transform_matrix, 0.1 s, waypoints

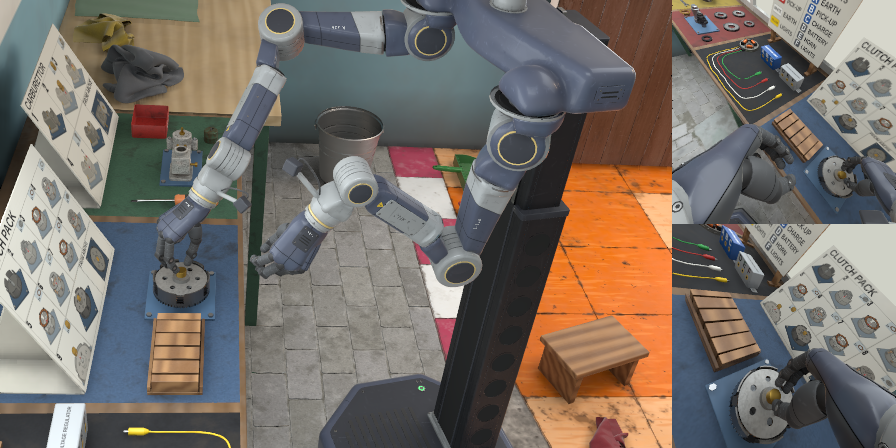R 619 -50 88, 0 0 -100, 95 33 0, 15, tips 14 32 124, 24 62 125, 6 61 126, -10 42 58, -21 41 52. L 497 117 224, 31 -64 -70, -56 -72 41, 13, tips 15 -33 124, 24 -61 125, 7 -61 125, -10 -41 66, -22 -39 59. Base. Camera 852 1349 1233, -30 -75 -59, -95 30 10
right matrix: -0.325 0.946 0.003 0.619 0.946 0.325 0.002 -0.050 0.001 0.004 -1.000 0.088; gripper: 0.015; thumb: 0.014 0.032 0.124; index: 0.024 0.062 0.125; middle: 0.006 0.061 0.126; ring: -0.010 0.042 0.058; little: -0.021 0.041 0.052
left matrix: 0.766 -0.564 0.309 0.497 -0.267 -0.716 -0.645 0.117 0.584 0.412 -0.699 0.224; gripper: 0.013; thumb: 0.015 -0.033 0.124; index: 0.024 -0.061 0.125; middle: 0.007 -0.061 0.125; ring: -0.010 -0.041 0.066; little: -0.022 -0.039 0.059
base: 0.000 0.000 0.000

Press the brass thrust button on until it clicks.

right matrix: -0.325 0.946 -0.001 0.619 0.946 0.325 0.003 -0.050 0.003 0.000 -1.000 0.091; gripper: 0.007; thumb: 0.015 0.040 0.122; index: 0.023 0.059 0.124; middle: 0.006 0.057 0.124; ring: -0.010 0.040 0.065; little: -0.021 0.039 0.058
left thumb: 0.015 -0.034 0.125; middle: 0.006 -0.062 0.126; little: -0.021 -0.039 0.058
